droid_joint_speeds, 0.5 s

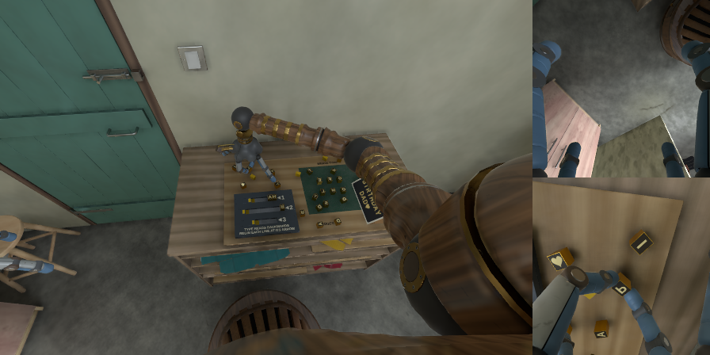R joints 32 58 -87 84 58 -89 100, 717 -112 45, 0 -1 -100, 66 -76 0, 18, tips 0 -18 179, 138 0 164, 0 19 179, -134 0 168. L joints -72 -66 103 133 80 -115 110, 365 555 300, 0 0 -100, 0 -100 0, 195, tips 0 110 179, 110 0 179, 0 -110 179, -110 0 179. Torso joints 413. Base. Head -16 55. Camera 105 -17 846, 55 -16 -82, -28 -96 0

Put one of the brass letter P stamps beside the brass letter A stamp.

[0.24, 0.08, -0.13, 0.50, 0.08, -0.13, -0.22, 0.98, 0.000, 0.000, 0.000, -0.010, 0.000, 0.007, 0.000, 0.000, 0.000, 0.002, 0.000, 0.002, 0.00, 0.00, 0.00, 0.00, 0.00, 0.00, 0.00, 0.00, 0.000, 0.000, 0.000, 0.000, 0.000, 0.000, 0.000, 0.000, 0.000, 0.000, 0.000, 0.000, 0.001, 0.000, 0.000, 0.000, 0.00, 0.00]
